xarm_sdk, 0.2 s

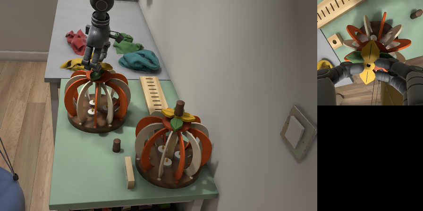R 633 -78 236, -3 18 -98, -45 -88 -15, 23, tips 0 -24 159, 15 19 160, -15 22 160. Base. Camera 580 -1170 830, 23 79 -57, 97 -19 13
arm.set_servo_cartesian([633.3, -78.2, 236.1, -171.5, 5.9, -26.0])
arm.set_gripper_position(127)
arm.move_thumb(0.0, -24.5, 159.2)
arm.move_index(15.2, 19.3, 159.5)
arm.move_middle(-15.2, 22.5, 160.0)
base.move(0.0, 0.0, 0.0)

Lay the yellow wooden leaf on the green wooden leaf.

arm.set_servo_cartesian([633.5, -78.3, 231.8, -171.4, 5.8, -26.0])
arm.set_gripper_position(45)
arm.move_thumb(0.0, -14.7, 154.2)
arm.move_index(15.2, 14.8, 157.9)
arm.move_middle(-15.2, 13.7, 156.4)
base.move(0.0, -0.1, 0.0)
